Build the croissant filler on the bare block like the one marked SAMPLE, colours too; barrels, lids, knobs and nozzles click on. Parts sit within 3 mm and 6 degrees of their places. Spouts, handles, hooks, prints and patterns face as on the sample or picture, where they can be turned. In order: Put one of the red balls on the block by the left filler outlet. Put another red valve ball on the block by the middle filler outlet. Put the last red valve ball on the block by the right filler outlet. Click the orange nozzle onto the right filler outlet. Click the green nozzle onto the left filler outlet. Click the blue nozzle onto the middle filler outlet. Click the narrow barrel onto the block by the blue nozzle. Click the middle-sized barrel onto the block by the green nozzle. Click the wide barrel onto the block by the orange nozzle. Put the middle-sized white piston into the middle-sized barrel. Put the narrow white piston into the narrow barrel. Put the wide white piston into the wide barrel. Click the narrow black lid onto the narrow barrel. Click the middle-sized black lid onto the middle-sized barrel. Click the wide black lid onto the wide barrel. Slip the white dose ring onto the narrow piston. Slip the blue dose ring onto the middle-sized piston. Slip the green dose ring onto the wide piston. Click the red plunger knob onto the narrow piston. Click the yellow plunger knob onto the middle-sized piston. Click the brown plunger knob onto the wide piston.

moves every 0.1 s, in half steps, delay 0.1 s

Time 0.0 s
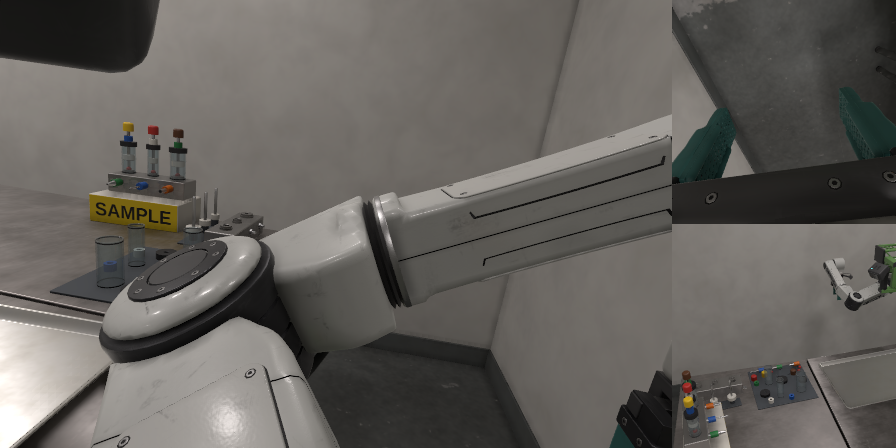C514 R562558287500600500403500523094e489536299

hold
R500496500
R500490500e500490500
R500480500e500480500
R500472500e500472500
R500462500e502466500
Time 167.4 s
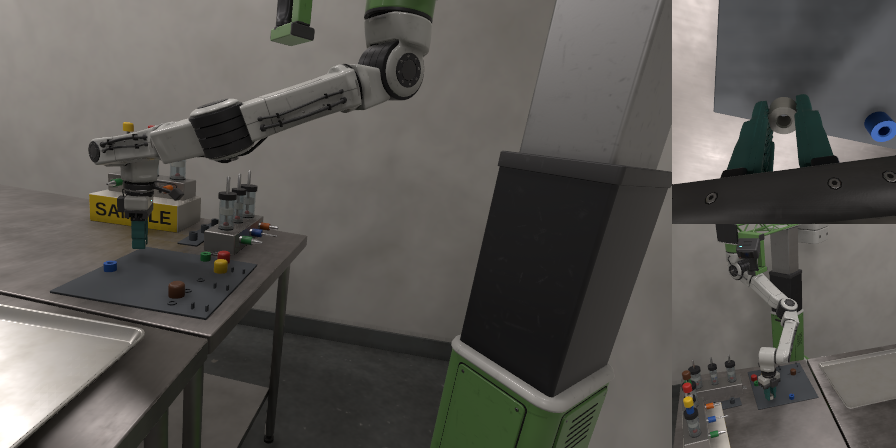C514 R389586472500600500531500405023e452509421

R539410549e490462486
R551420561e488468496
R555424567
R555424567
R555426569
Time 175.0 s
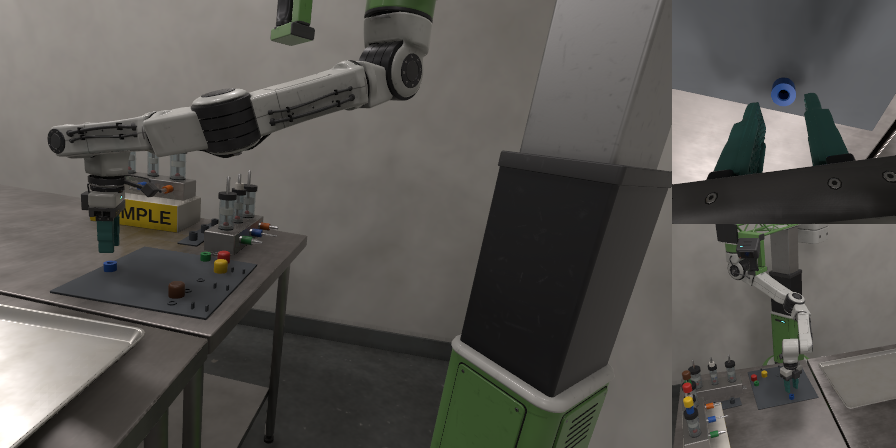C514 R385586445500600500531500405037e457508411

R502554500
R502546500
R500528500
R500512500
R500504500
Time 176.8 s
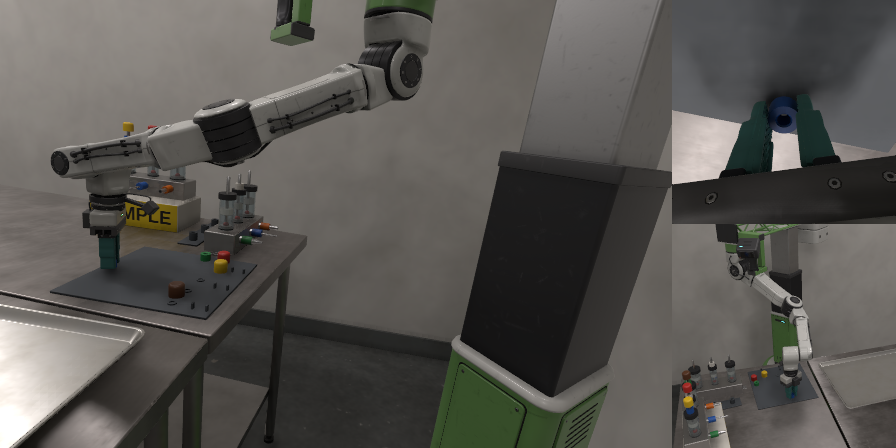C514 R385591445500600500531500405025e457510412

R519414526
R533416541e503464472
R545424557
R553438567
R556446573
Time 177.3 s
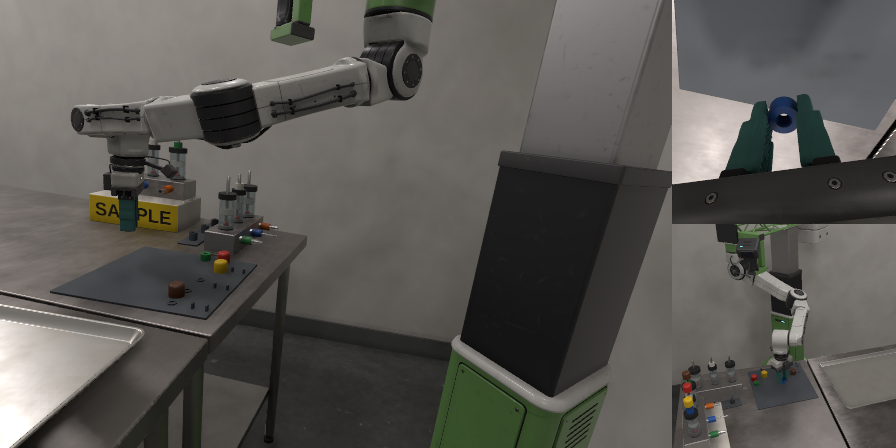C514 R394571457499600500531500405025e458502406

R556448573e490484504
R556448573e486480508
R556448575
R556448575
R556448573
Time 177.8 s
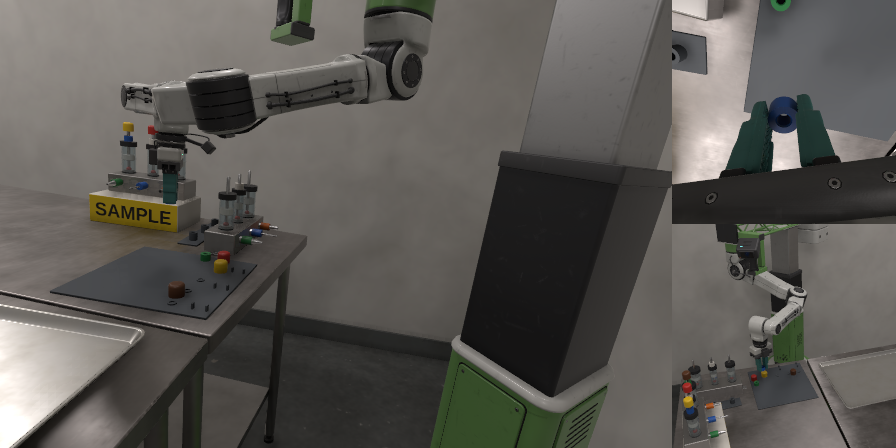C514 R409557477500600500531500405025e455499408

R556450573e473482531
R556448573e471480535
R556448573e469482543
R554450571e471484543
R549458565e473486545
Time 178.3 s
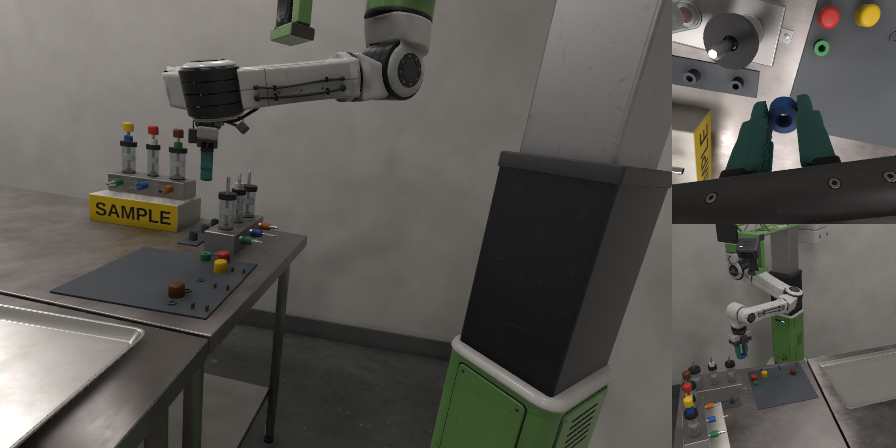C514 R423544496500600500531500405025e448494418

R545472557e477490544
R533488545
R521498528
R512502514
R506502506
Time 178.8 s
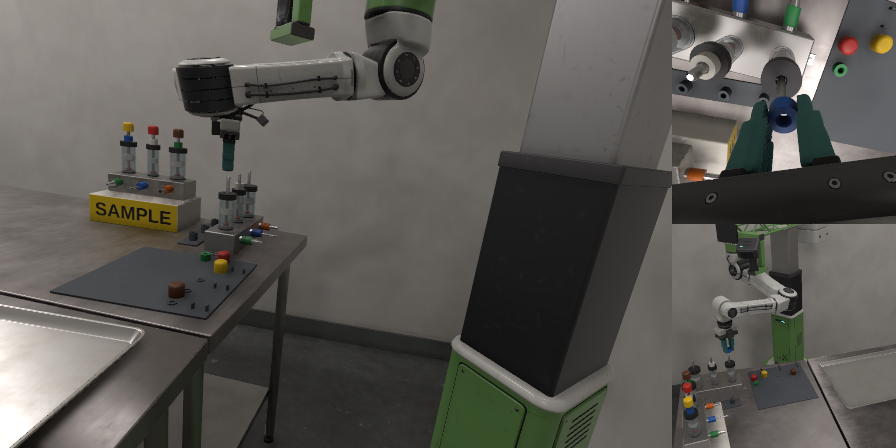C514 R431540506500600500531500405025e444493425

hold
hold
hold
R500512500
R500526500
R500536498
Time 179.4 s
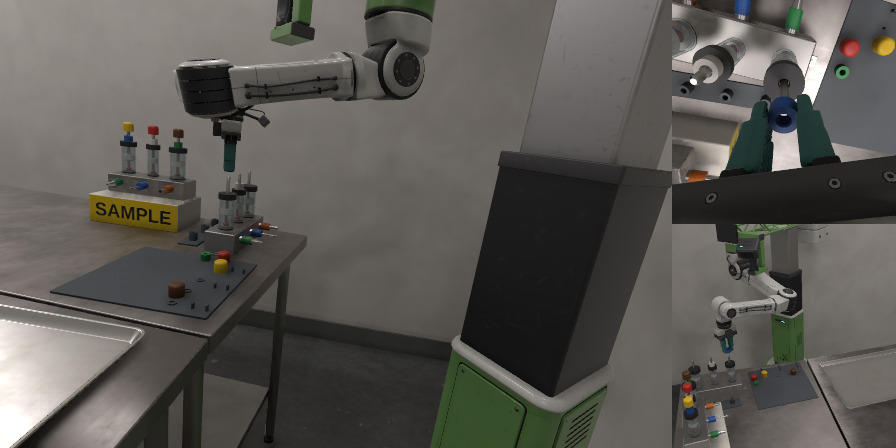C514 R432542507500600500531500405025e444495426

R500540498
R500548500
R500550500
R500540500e504512502
R500524500e502506500
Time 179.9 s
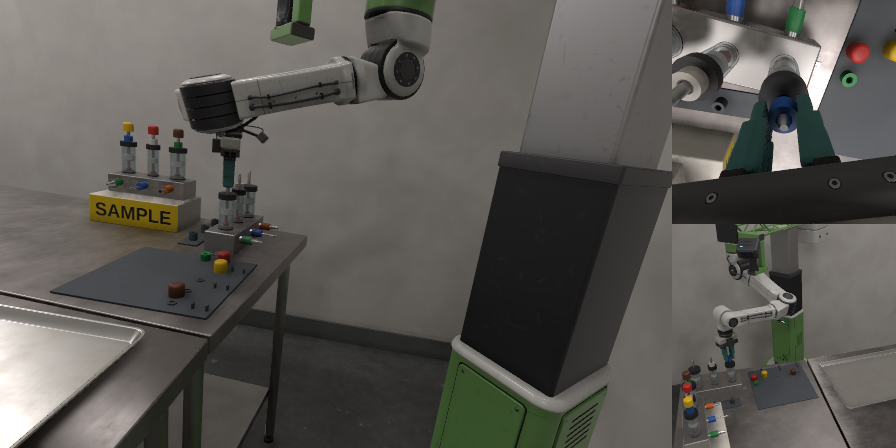C514 R431554506500600500531500405025e446501425

R500510500
hold
hold
R500502500500500500512
hold
hold
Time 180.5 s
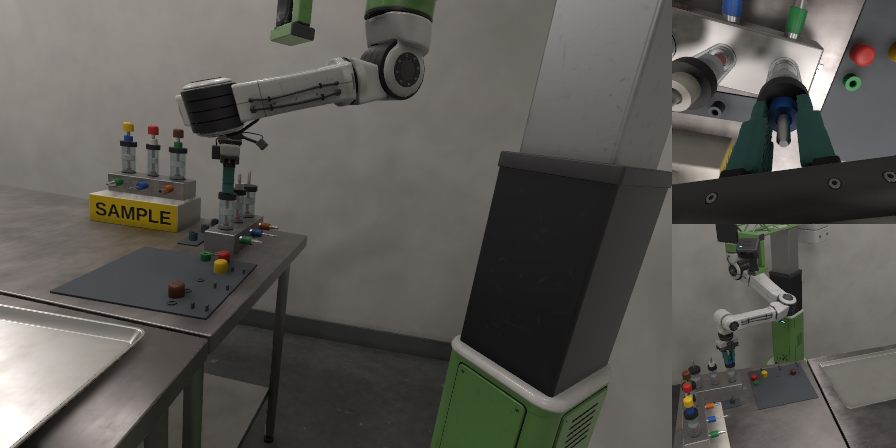C514 R431556507500600500531500405028e446502425

hold
hold
hold
R500490500
R500476500
R502456500
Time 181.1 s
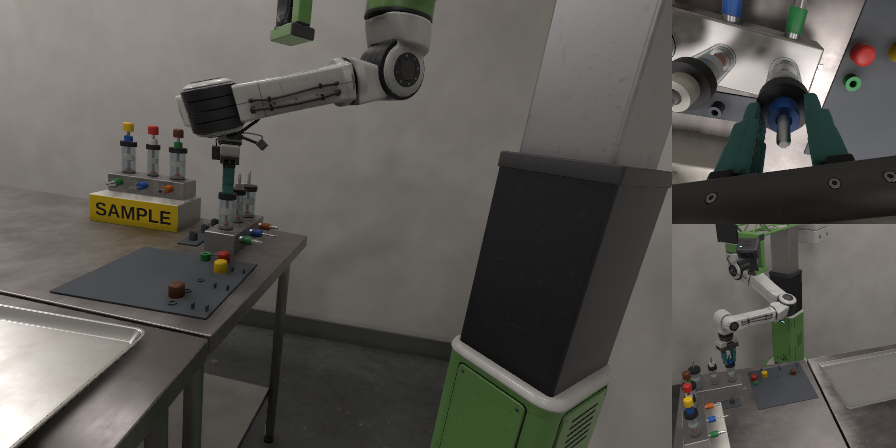C514 R431555506500600500531500405037e446501425

R502436500
R500432498
R494442496e490462500
R484464490
R470486479
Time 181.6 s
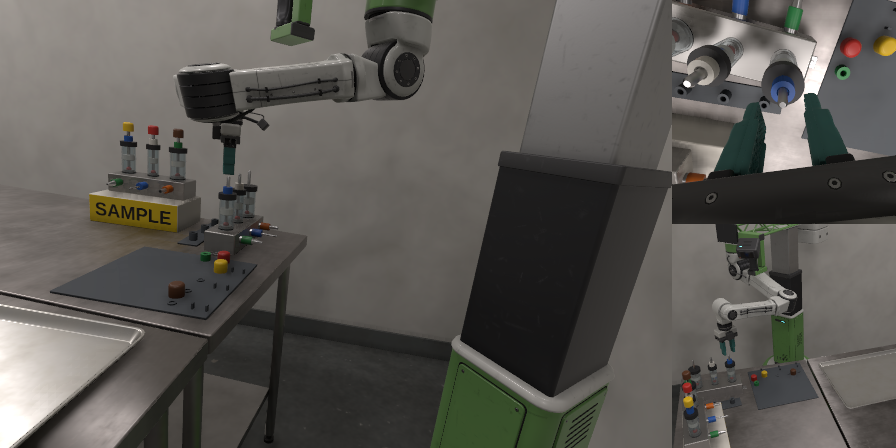C514 R431540506500600500531500405037e444493425

R461514465
R459536453
R473560445
R493576448e533534457
R507586450
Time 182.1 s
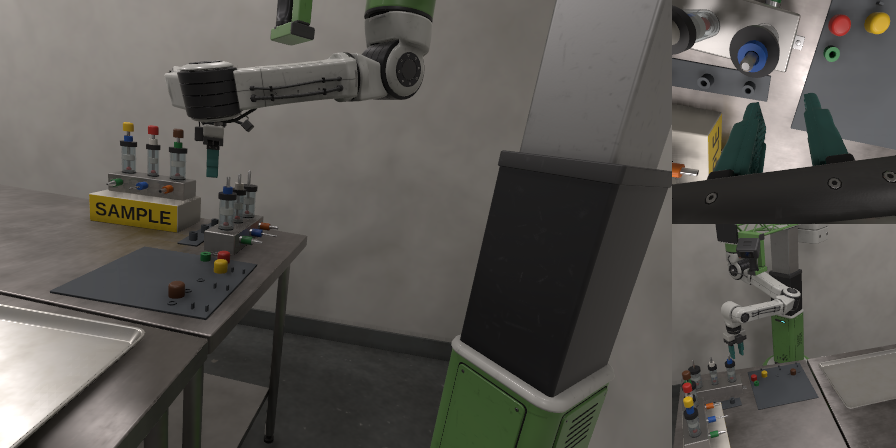C514 R422549495500600500531500405037e450498416

R515590450
R517592452
R517590452e543540467
R515582456e539532471
R511568462
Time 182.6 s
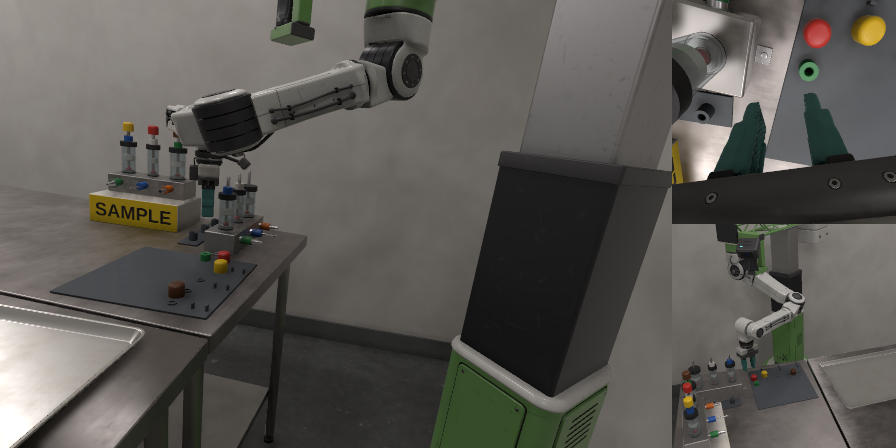C514 R426573482500600500531500405037e461509406

R509550472
R506532482
R504518490
hold
hold
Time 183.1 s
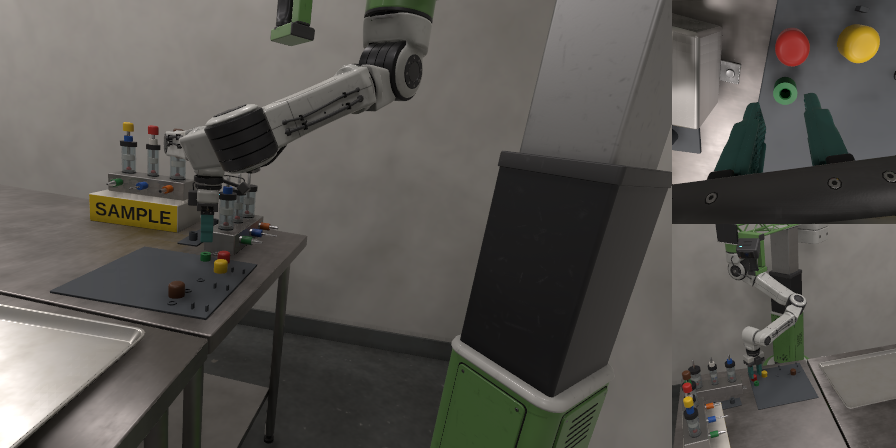C514 R428583477500600500531500405037e466513404

hold
hold
R500514500
R500530500
R500548500
R500554500
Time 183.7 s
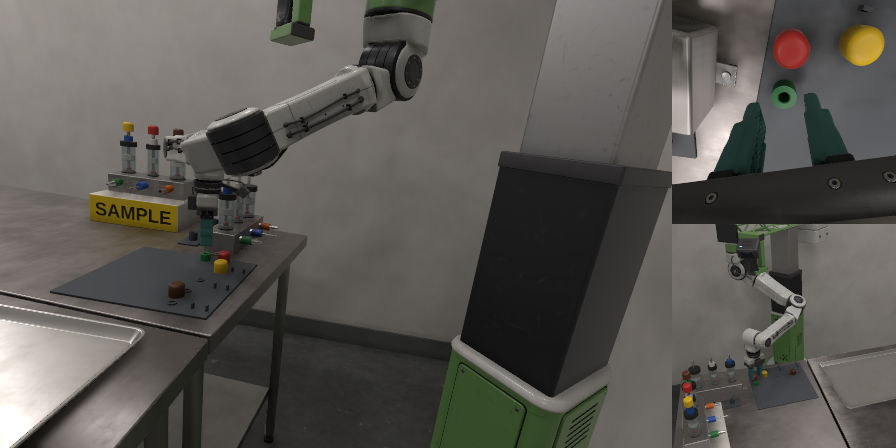C514 R428587477500600500531500405037e467516405

R500546500e504516510
R500530500
hold
R502504500
hold
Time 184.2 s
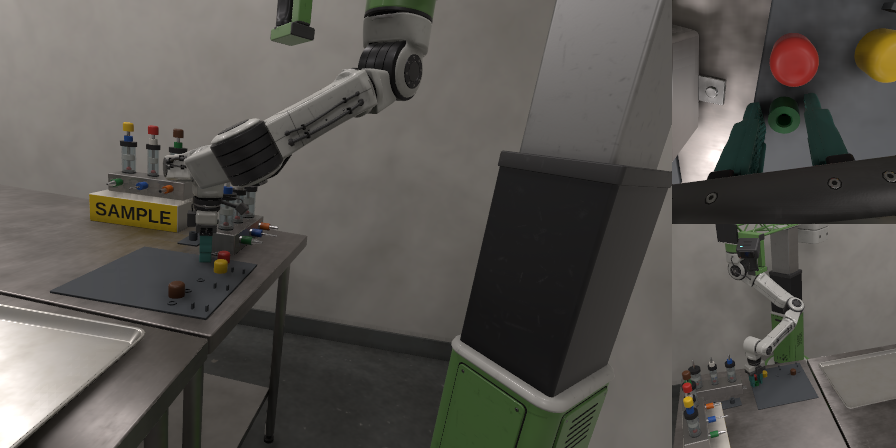C514 R428596477500600500531500405037e467519406

hold
R500498500
hold
hold
R500498500
hold
R500498500
hold
hold
R500500500500500500481
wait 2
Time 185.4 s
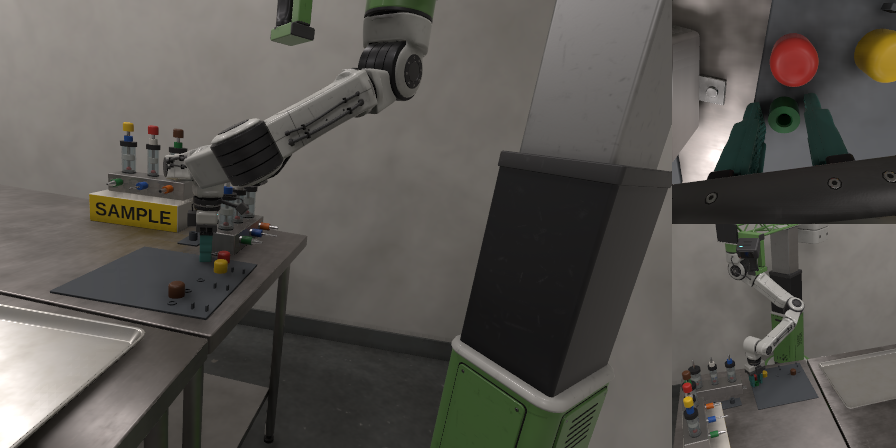C514 R428596477500600500531500405037e467519406

hold
hold
hold
R500490500
R500474500
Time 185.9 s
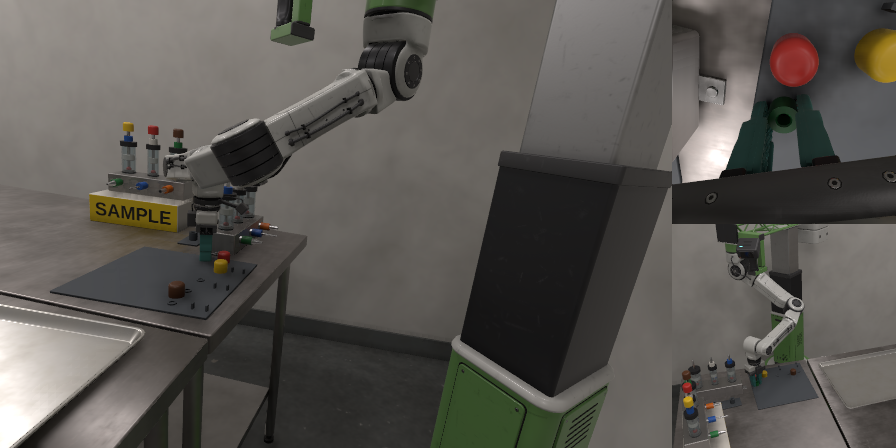C514 R428595477500600500531500405025e467518406

R498448502500500500490
R496418508
R492400520e468454501
R487396534e456450517
R479404550e447454535
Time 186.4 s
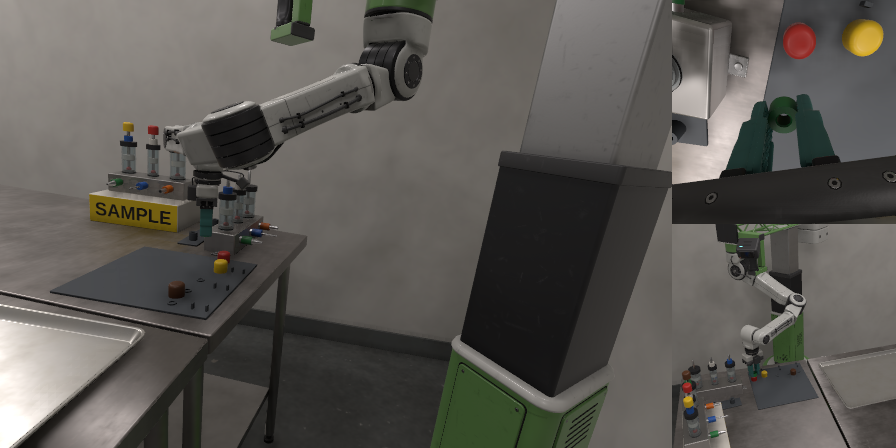C514 R426574481500600500531500405024e461509406

R473412563e443458551
R466422573
R464428579
R468432583
R474436589e452460581
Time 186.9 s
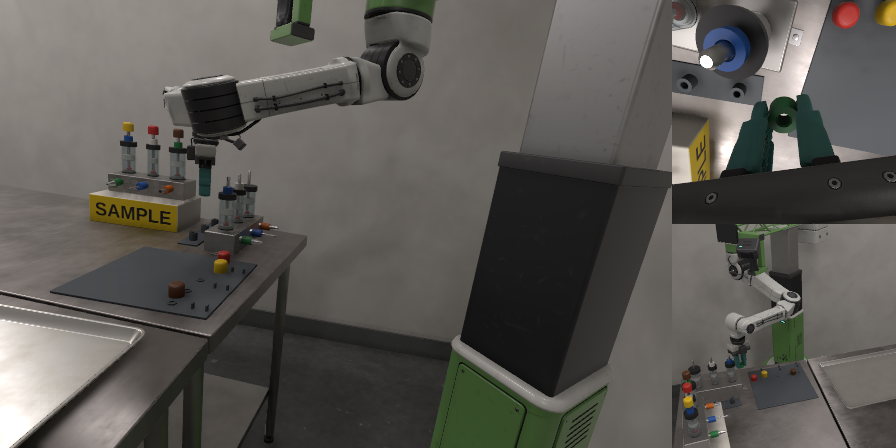C514 R417554500500600500531500405024e446499423

R490444594e458464585
R506450598e464468587
R526462599
R544474597
R556484597
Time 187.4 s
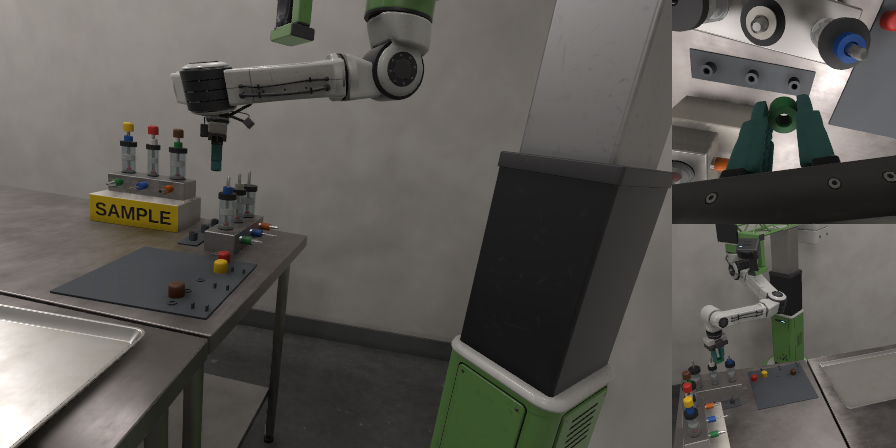C514 R421542526500600500531500405024e438492446

R562490593e490492584
R560494583
R552494571500500500500
R539496553
R525496535
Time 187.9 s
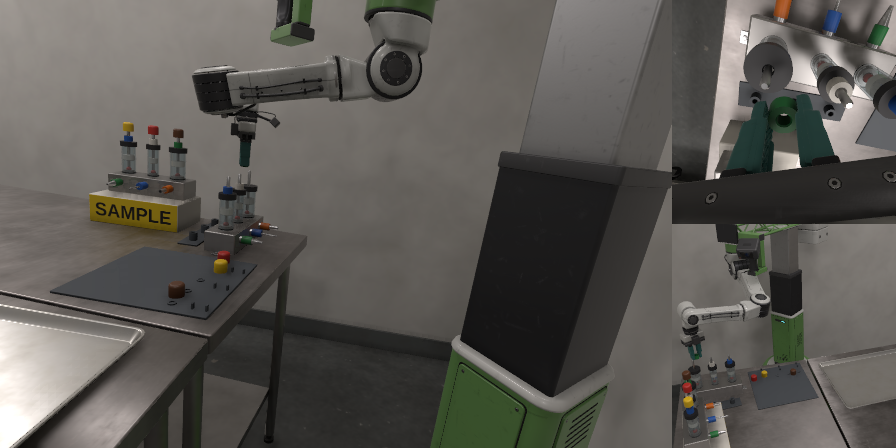C514 R435540546500600500531500405024e437491465

R514498518
R506498508
hold
hold
hold
R500512500
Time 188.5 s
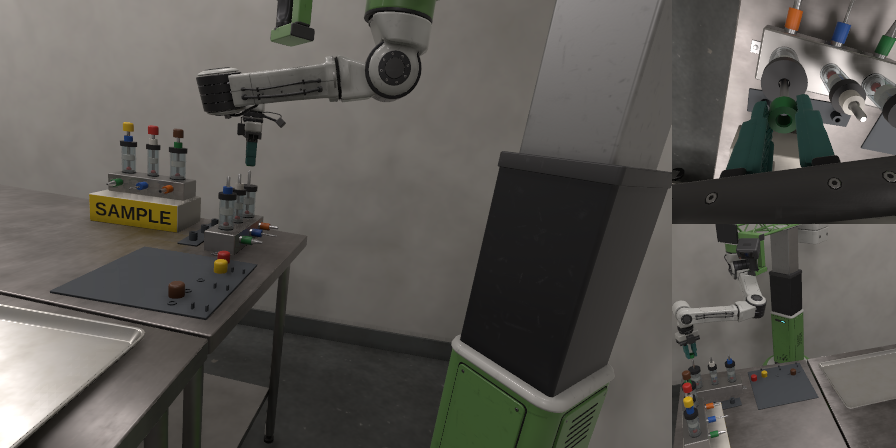C514 R436540549500600500531500405024e437492467

R500526500
R500536498
R500540498e504516496
R500548500e506520498
R500550500e506522498
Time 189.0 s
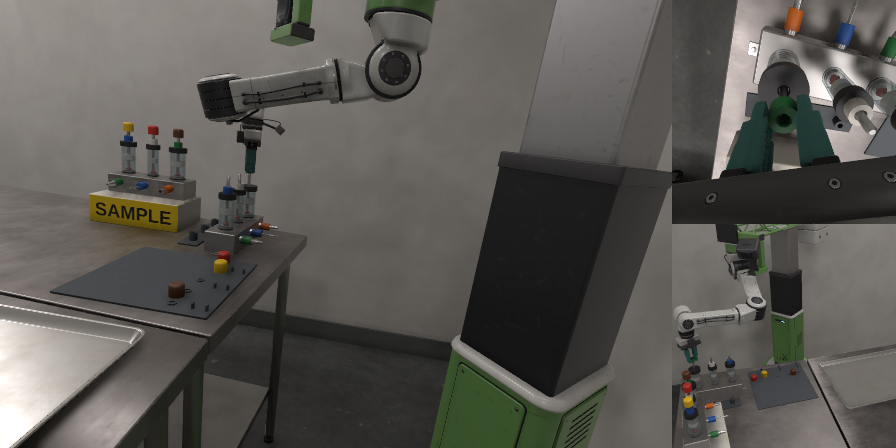C514 R436548549500600500531500405024e438496467

R500542500
R500526500
R500510500
hold
hold
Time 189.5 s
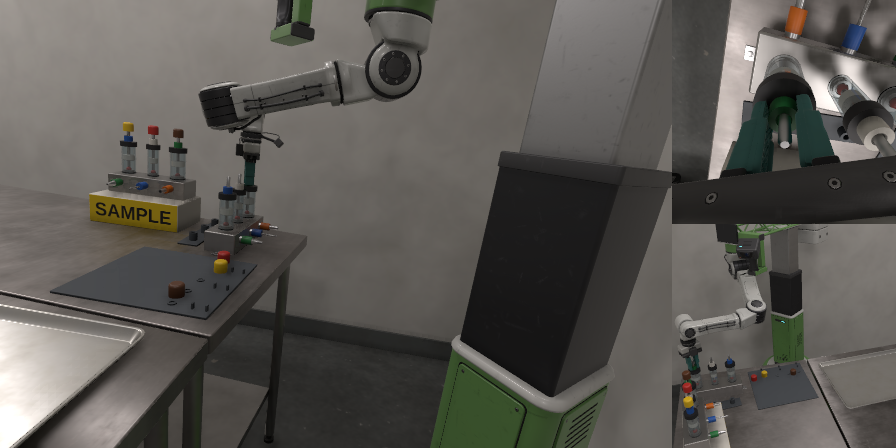C514 R436556549500600500531500405024e439499466

R502500500500500500519
hold
hold
hold
hold
hold
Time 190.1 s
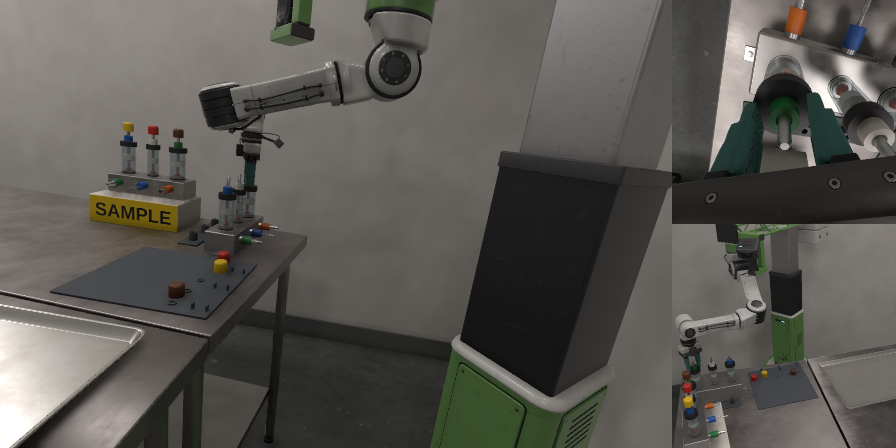C514 R436556549500600500531500405043e439499466

R500496500
R500484500
R500466500
R500442500
R500424496
R496426484e488456486
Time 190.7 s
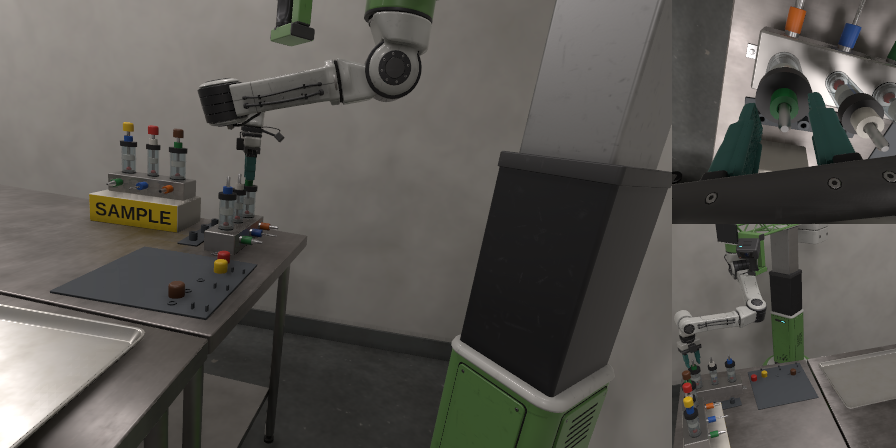C514 R436547549500600500531500405043e438495466

R491438468e491464472
R485464448e495482452
R480488430
R474504411
R472508401
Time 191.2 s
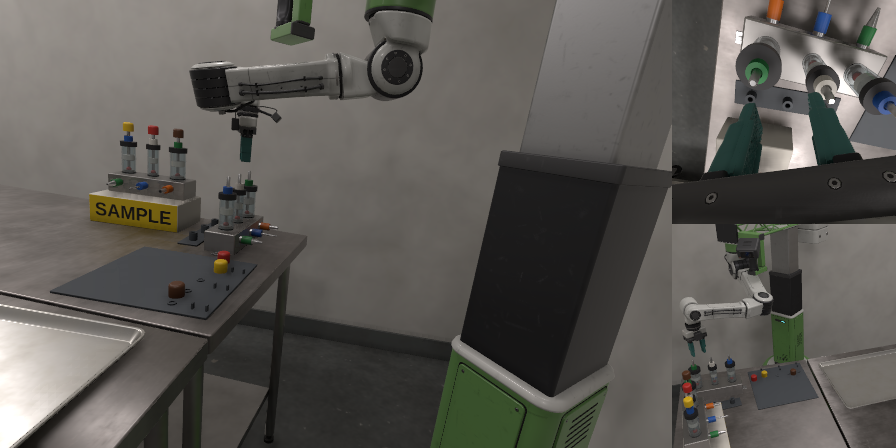C514 R433537536500600500531500405043e437491452

R470510397
R470510397e520502404
R472512397
R474518397
R484530400
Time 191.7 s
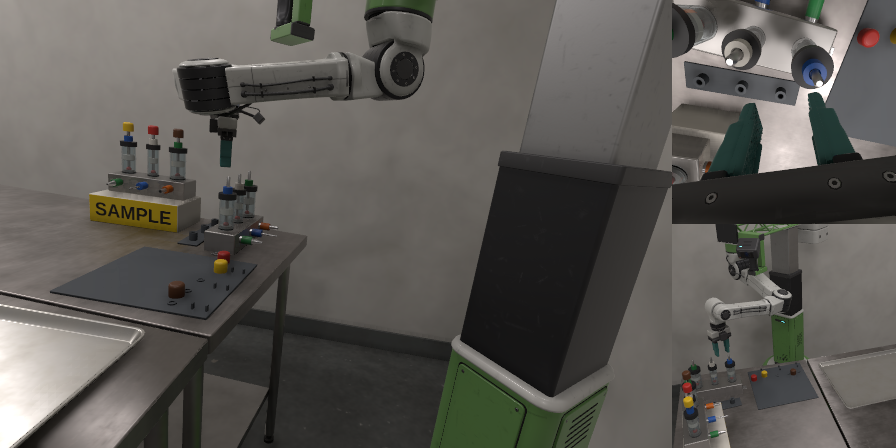C514 R425540509500600500531500405043e443493427

R494544406
R510562418e548530429
R521576432e549536439
R533584449e549544451
R541588459e549548461
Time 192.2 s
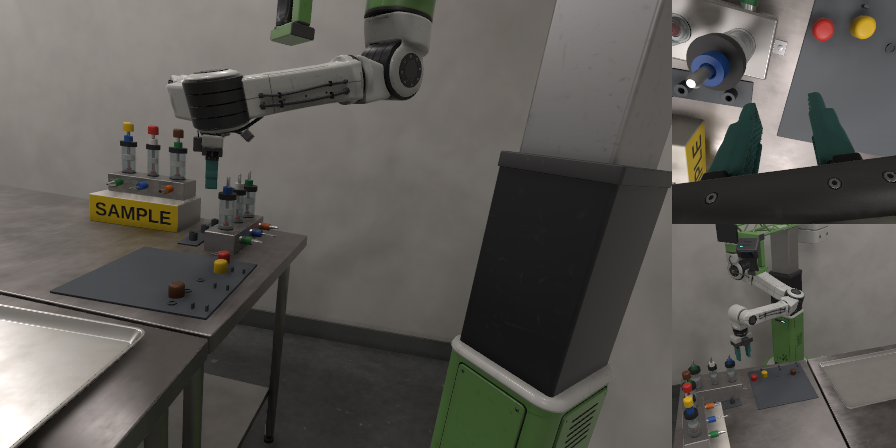C514 R427555487500600500531500405043e456503409

R543590465e549546467
R543586467
R537576473
R530562479
R520542484
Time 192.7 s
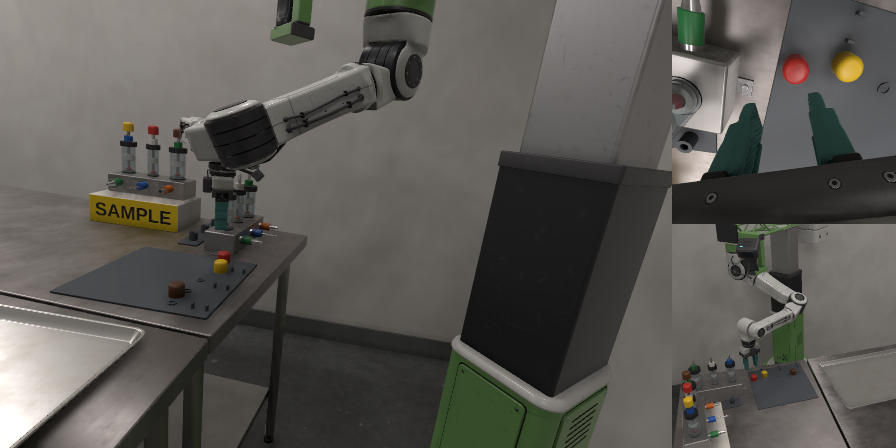C514 R437578479500600500531500405043e468514401

R512524490
R506510496
hold
hold
hold
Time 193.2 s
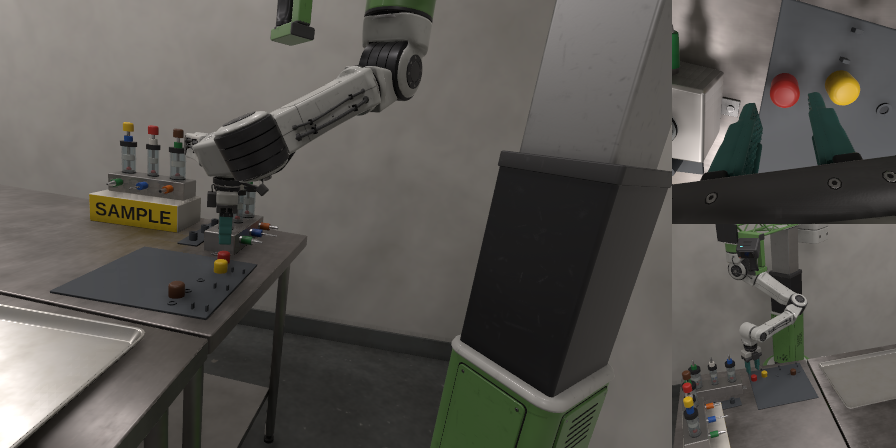C514 R439582477500600500531500405043e470515401

R500514500
R500530498
R500548498e506516506
R500554500
R502546500
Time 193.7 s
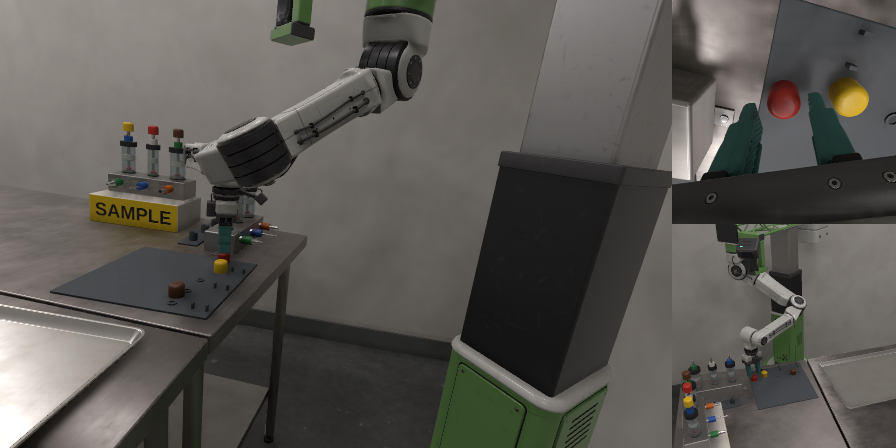C514 R439591477500600500531500405043e472519402

R502530500
R500512500
hold
hold
R500500500500500500475
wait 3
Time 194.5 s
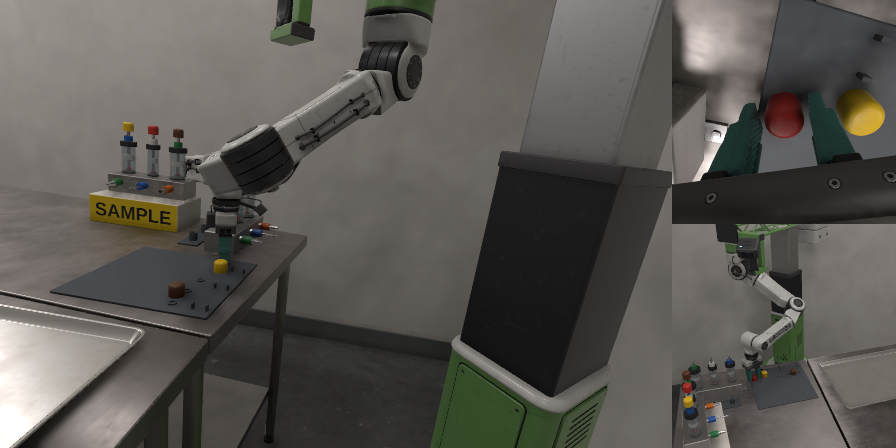C514 R439595477500600500531500405043e472521403

hold
hold
R500496500
R500482500
R500464500
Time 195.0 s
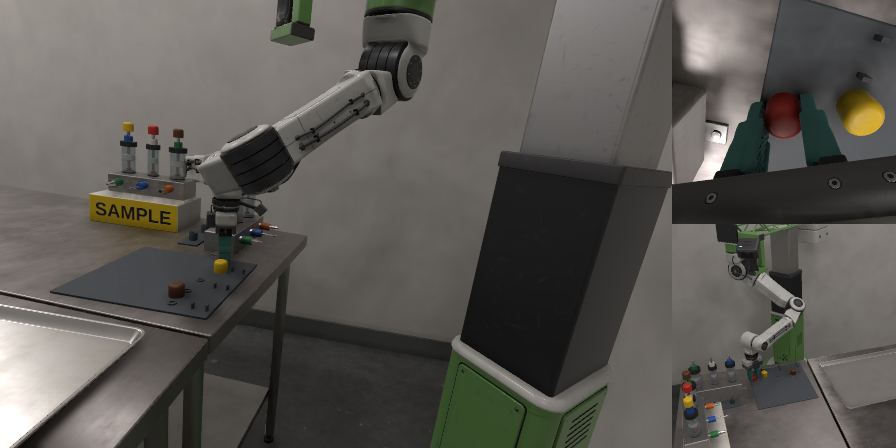C514 R439595477500600500531500405030e472520402

R500436500
R500410500e482460488
R500396504e474452489
R500392510e470452497
R500394520e464456507
